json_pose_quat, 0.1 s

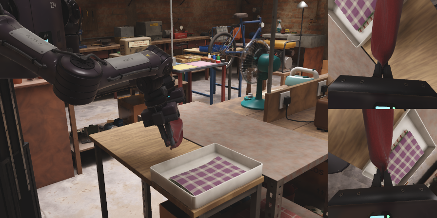R 491 9 123, 28 0 -96, 96 -1 28, 6. L 494 195 124, 28 -1 -96, -96 1 -28, 4. Base. Camera 631 -893 526, -16 94 -30, 99 16 -3
{"right": {"position": [0.491, 0.009, 0.123], "rotation": [0.098, 0.704, 0.696, 0.098], "gripper": 0.006}, "left": {"position": [0.494, 0.195, 0.124], "rotation": [0.097, -0.696, 0.704, -0.102], "gripper": 0.004}, "base": [0.000, 0.000, 0.000]}

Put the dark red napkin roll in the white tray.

{"right": {"position": [0.492, 0.000, 0.124], "rotation": [0.105, 0.754, 0.642, 0.090], "gripper": 0.000}, "left": {"position": [0.522, 0.183, 0.125], "rotation": [0.089, -0.642, 0.754, -0.109], "gripper": 0.000}, "base": [0.000, 0.000, 0.001]}
